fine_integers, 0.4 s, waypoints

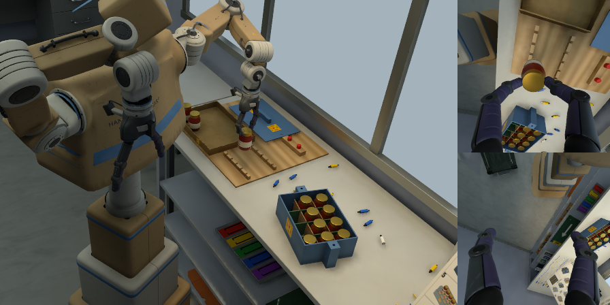R 266 -221 510, 0 0 -100, 0 100 0, 126, tips 0 -74 146, 0 74 147. L 149 483 187, 0 0 -100, 15 99 0, 34, tips 0 25 146, 0 -25 146. Base. Camera 868 -888 1222, -40 70 -59, 84 54 7
26637,-22077,51023,-28,-31395,19,12610,0,-7439,14612,0,7364,14674,14891,48303,18662,-2316,-31321,-39,3353,0,2477,14559,0,-2536,14609,0,0,0

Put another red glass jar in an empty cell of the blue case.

26631,-22093,51026,-26,-31399,-3,12610,0,-7436,14613,0,7360,14675,28222,40325,18652,1176,-31378,87,1866,0,891,13991,0,-110,13740,-11,7,0
